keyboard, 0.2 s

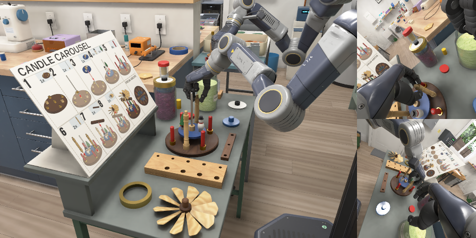R 171 338 1103, -3 100 -7, -73 -7 -68, 48, tips 15 16 124, 24 79 125, 7 78 125, -10 40 66, -22 39 59. L 59 431 966, -3 100 3, 90 4 -44, 15, tips 15 -32 124, 24 -63 125, 6 -62 125, -10 -43 56, -22 -42 51. Base. Camera 1380, -1 47 88, 100 2 0

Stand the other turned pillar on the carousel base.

R> d1 f23 s27 k1 e7 l1 L> r30 s1 z13 thumb 0 5 0 index 0 -5 0 middle 0 -6 0 ring 0 2 4 little 0 1 4
